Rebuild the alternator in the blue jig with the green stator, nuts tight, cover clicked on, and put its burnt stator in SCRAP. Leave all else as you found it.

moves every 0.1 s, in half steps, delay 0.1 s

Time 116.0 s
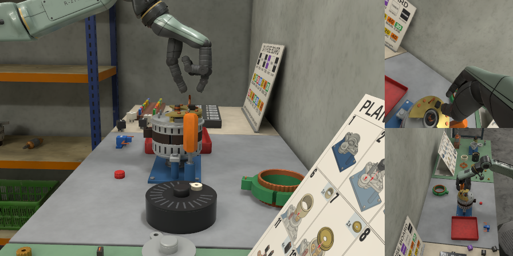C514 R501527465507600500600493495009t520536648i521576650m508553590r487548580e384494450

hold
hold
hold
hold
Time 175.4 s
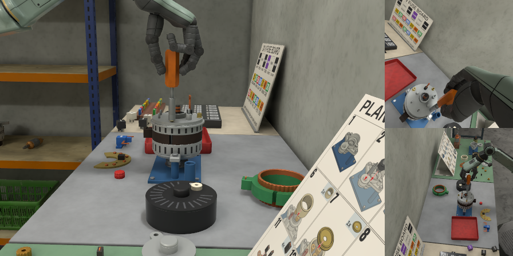C514 R489515454500600501599500517025t519534649i531578650m508578650r487549579e383494445

R500502500498486500500t500501500i500499500m500499500
R500500500500452500500t501507498i499495499m500497499r500500499
R500502498500436500500t502514496i498493498m500495498r500500496
R500502498500432500500t502517495i498491497m500494497
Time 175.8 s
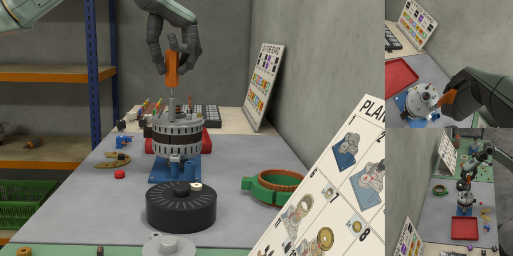C514 R489515454500600500594500534020t519536649i531576650m508575649r487549579e384494445

R500500500500432500500i499490497r500500496
R500500500500432502500t502517496i499488497m499493498r500500497
R500500500502432502500t502516495r500500497
R500500500502432500500t502515496i498490497m500494498r500500497
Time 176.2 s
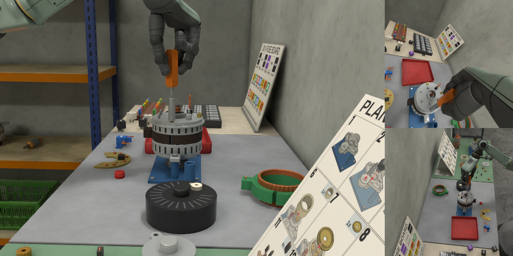C514 R489515454500600499565500576018t519537649i531576650m508573649r487549573e393491441

R500500500500432500500t501507498i499496499m500498499r500500499
R500500500500434502500t500500499i500501500m500501500r500500502
R502500500500454502500t500499500
Ri500501500m500501500
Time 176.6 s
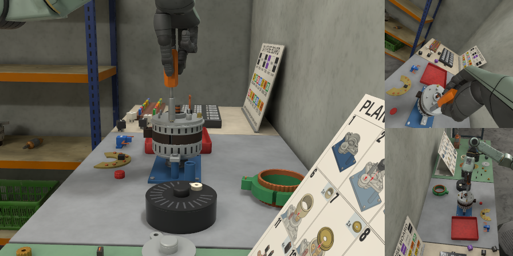C514 R489515454500600500521500598021t519535648i531577651m508574649r487549573e406484437

R498500500500498500500i500501500m500502500
Rt500499500i500502500m500503500
Rt500495500i500506500m500507500r500500501
R502500500t500494500i500506499r500500503
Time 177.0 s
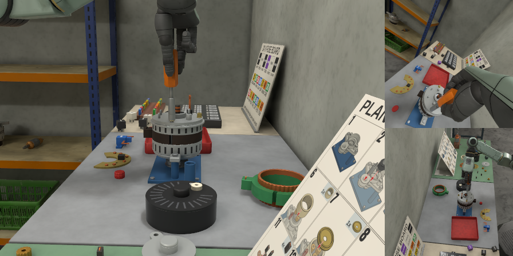C514 R489515454500600500517500598024t519534649i531579651m508576649r487549574e408483437

Rt500496500i500503499m500505500r500500504
R504500501m500502501r500500504
hold
hold
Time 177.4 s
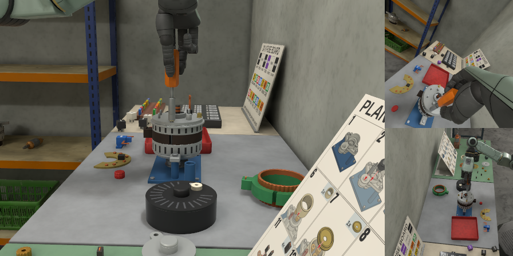C514 R490515454500600500518500598034t519530649i531583650m508583650r487548578e408483437

R500500500500530500500r500500501
R500500500500562500500
R496500499500576500500
R496500501500578500500
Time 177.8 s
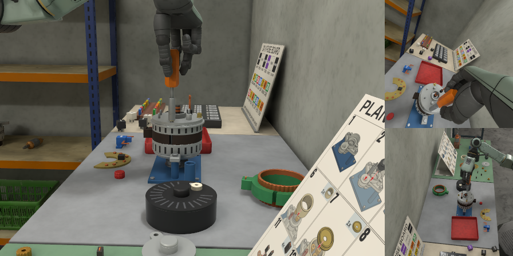C514 R490515454500600500546500589035t519529649i531583650m508583650r487548580e403486438

R498500502500578500500
R502500502500578498500
R502500500498576498500
R500500500498574500500
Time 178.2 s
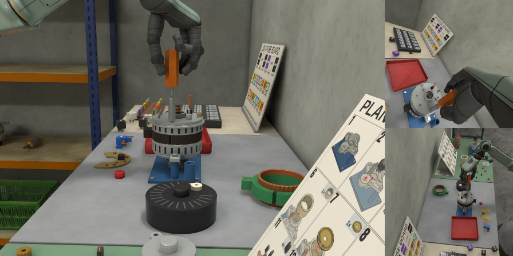C514 R490515454500600500588500548035t519529649i531583650m508582650r487549580e389492442

R498500502500572500500
R500500502500572498500
R500502500498572500500
R500500500498570500500
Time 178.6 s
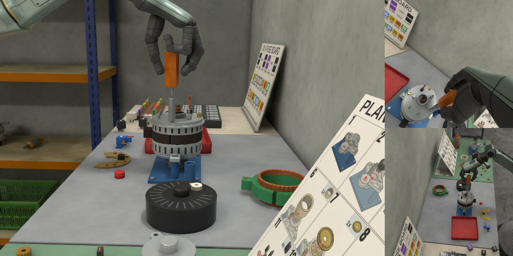C514 R490515454500600501600500495035t519529649i531583650m508582650r487549580e382495447

R500500500498570500500
R502500502498572500500
R502500502498574502500
R500500502500576502500
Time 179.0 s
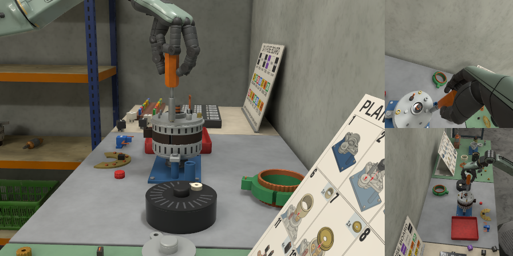C514 R490515454501600501583500444035t519529649i531583650m508582650r487549580e384494451

R500500500500578502500t500503500i500498500m500496500
R502500500500578502500t500507500i500495500m500495500
R502498502498564502500t500510500i500492500m500494500
R500498500498534502500t500504500m500494500
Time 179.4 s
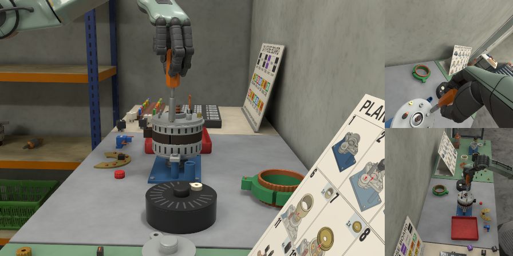C514 R490515454501600501538500408026t519534649i531580650m508578650r487549580e395490458

R500500500500496502500t501500500i499501500m500499500
R498500500500458502500t502508497i499498499m500496498r500500499
R498500500500434500500t502519494i499494498m500493496r500500496
R498500500500426500500t502525492i499488497m500489495
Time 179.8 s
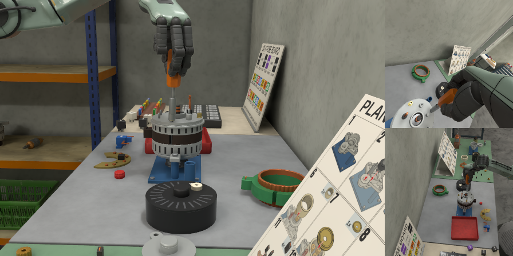C514 R490515454500600500549500413022t520536648i531578650m508576650r487549579e396489458

R498500500500426500500r500500496
R500500500500426498500m499488495r500500497
R500500500502426498500t501523492r500500497
R498500500502428500500r500501497
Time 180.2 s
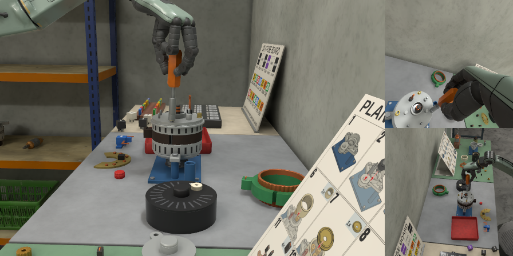C514 R490515454500600500588500452020t520538648i531577650m508576650r487549574e385494452

R500500498500428500500r500501497
R500500498500428498500
R500500500502428498500r500501497
R500500500502428500500
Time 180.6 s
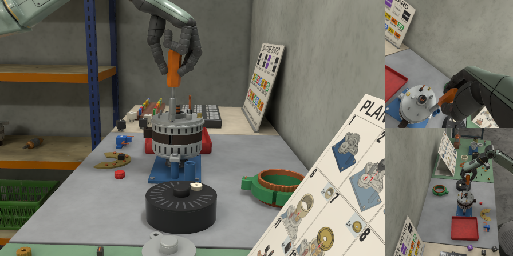C514 R490515454500600500600500505020t520538648i531577650m508576650r487550570e382495447

R500500498500426500500
R500500498500426500500t501522492r500501498
R500500498500426500500
R500500500502426500500
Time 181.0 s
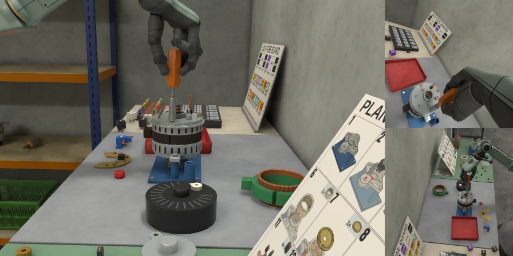C514 R490516454500600499582500557020t520538648i531577650m508576650r487551568e388493443

R500498500502434502500
R500498498500462502500
R500498498500488500500
hold
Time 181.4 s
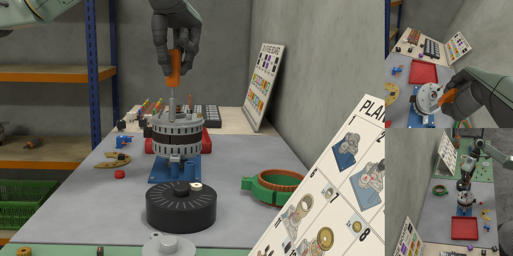C514 R490515454500600500556500583020t520538648i531577650m508576650r487551567e398489439

hold
hold
R500500500
hold
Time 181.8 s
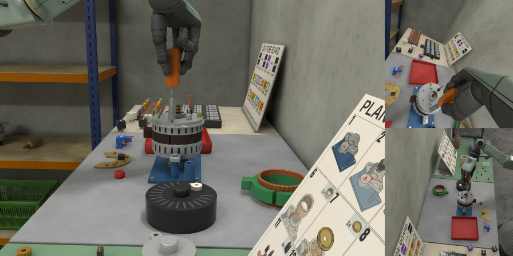C514 R490515454500600500556500583020t520538648i531577650m508576650r487551567e398489439

R498500500
hold
hold
Rt500522493
